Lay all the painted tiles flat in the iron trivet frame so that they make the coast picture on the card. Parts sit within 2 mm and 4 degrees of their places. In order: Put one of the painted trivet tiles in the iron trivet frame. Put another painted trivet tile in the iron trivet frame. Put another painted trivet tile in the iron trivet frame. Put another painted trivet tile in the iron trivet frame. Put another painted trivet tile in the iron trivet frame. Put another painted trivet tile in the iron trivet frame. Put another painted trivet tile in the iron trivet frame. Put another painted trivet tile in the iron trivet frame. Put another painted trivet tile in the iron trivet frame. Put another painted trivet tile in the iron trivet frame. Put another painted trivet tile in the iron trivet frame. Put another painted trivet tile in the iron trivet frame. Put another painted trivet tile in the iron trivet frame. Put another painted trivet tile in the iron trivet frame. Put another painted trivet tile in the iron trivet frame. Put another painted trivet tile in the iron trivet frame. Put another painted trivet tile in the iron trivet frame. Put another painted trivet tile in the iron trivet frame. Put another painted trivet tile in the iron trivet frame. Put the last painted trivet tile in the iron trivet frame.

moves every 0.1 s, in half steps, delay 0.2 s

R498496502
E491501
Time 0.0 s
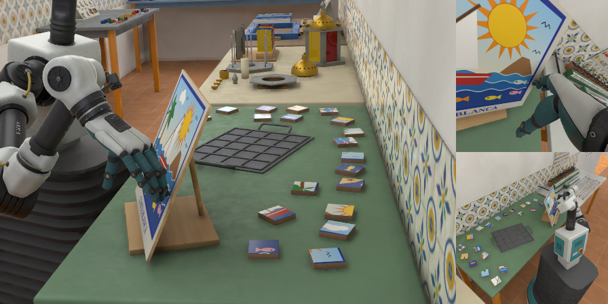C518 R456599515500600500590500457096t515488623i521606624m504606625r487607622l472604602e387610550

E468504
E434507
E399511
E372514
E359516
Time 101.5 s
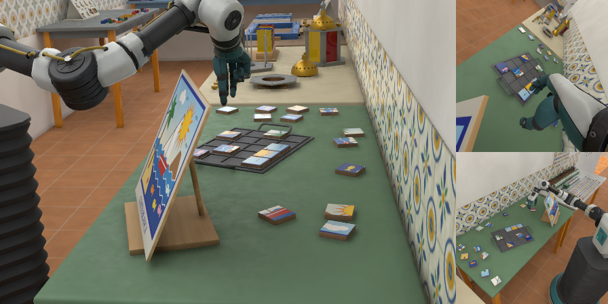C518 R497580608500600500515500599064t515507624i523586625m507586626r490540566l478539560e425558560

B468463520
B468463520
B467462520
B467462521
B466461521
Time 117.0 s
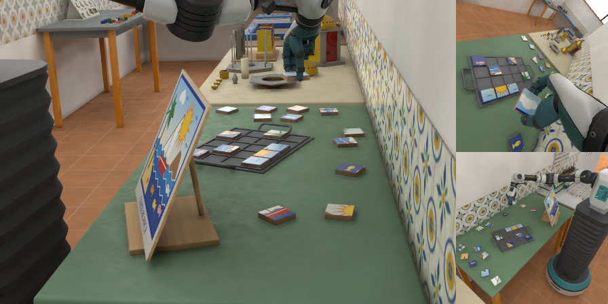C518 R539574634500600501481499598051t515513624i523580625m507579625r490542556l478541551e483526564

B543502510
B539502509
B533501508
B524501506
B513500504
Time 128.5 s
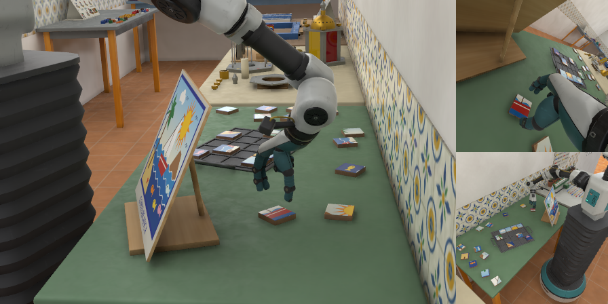C518 R521618555500600500442500581065t515507624i524586626m506587626r490540566l479539560e480515538

R497546510500500500500
R498540508
R497532505
R497522505t500505500i500495500m500495500
R496510504i500491500
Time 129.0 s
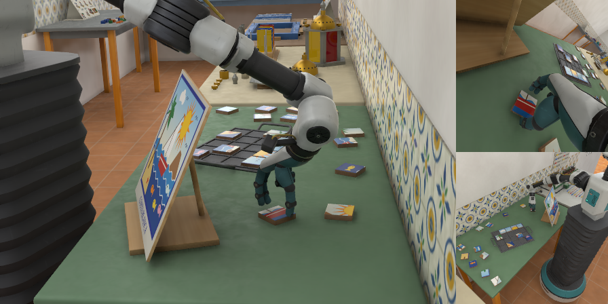C518 R521628556500600500442499581065t515507624i524586626m506587626r490540566l479539560e476529540

R496500503t500505500i500496500m500495500
Rt500499500i500495500m500494500
Rt500502500i500498500m500498499
Rt500508500i500495500m500497499r500500498l500500498
Rt500514499i500495499m500497499r500500497
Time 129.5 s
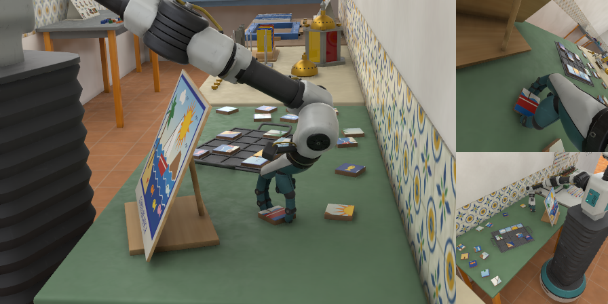C518 R521630556500600500442500581054t515510624i524579626m506579626r490540566l479539560e475534542

Rt501514499m500496499r500500497l501500497
R496492504t501514499i499492499m500494499r500500497
R496478503m500493499r500500497l501501498
R497462505r500500497l500500498
R503444526498502499500r500500497l500500498
R509436554500506500500
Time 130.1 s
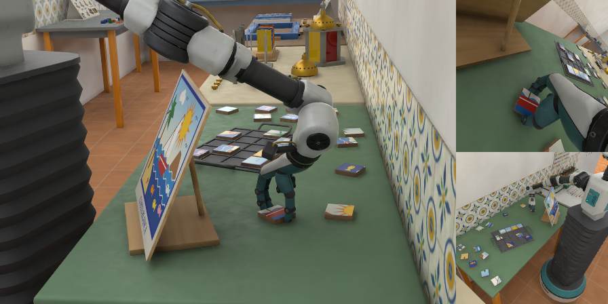C518 R521630556500600500442500581051t515512625i524579625m506579625r490540562l479540556e475533541

R512446587500512500500t501514498r500501497l500501498
R511466611500516500500
R500482625500520500500
R490490627500520500500m500494499r500501499l500501498
R472494622500520500500
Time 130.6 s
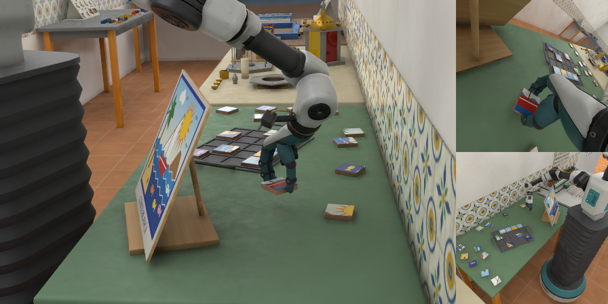C518 R524619571500600499448500585051t515512624i524578626m506579625r490541558l478541553e480519540

R458496620503520499500
R444496606501520498500r500501499
R439496590501518498500
R446496567501512498500
R463496542502508501500
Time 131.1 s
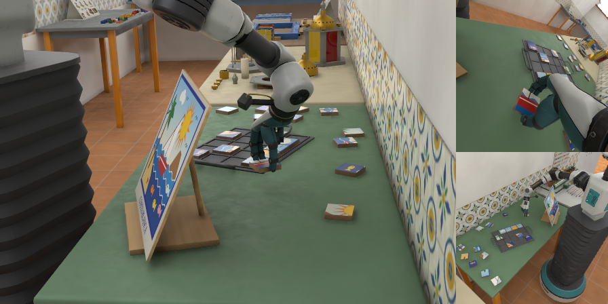C518 R517618601500600499463500593051t515512624i524578626m506579625r490542557l478541551e480519540

R481496520
hold
hold
hold
hold
